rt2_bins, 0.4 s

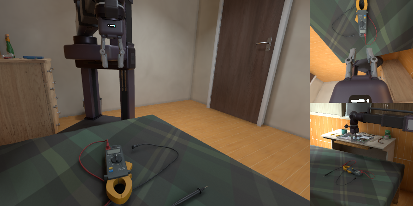R 599 504 316, 0 0 -100, 57 -82 0, 25. Camera 961 713 330, -93 -24 -28, -26 97 3

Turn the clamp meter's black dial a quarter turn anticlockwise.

0 128 128 110 128 128 128 162
